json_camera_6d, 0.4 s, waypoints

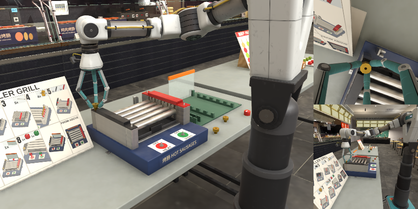R -237 1 1065, 1 93 37, 80 -23 55, 21, tips 0 -17 199, 15 8 200, -12 11 199. Base. Camera 1326, -2 -93 -37
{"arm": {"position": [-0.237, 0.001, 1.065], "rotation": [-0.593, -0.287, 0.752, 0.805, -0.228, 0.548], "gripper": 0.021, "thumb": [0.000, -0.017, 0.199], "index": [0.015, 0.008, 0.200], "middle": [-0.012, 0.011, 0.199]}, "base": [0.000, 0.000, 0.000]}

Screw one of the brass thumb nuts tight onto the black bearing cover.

{"arm": {"position": [-0.238, 0.000, 1.064], "rotation": [-0.980, -0.057, 0.192, 0.200, -0.359, 0.912], "gripper": 0.028, "thumb": [0.000, -0.020, 0.199], "index": [0.020, 0.008, 0.200], "middle": [-0.017, 0.014, 0.199]}, "base": [0.000, 0.000, 0.000]}
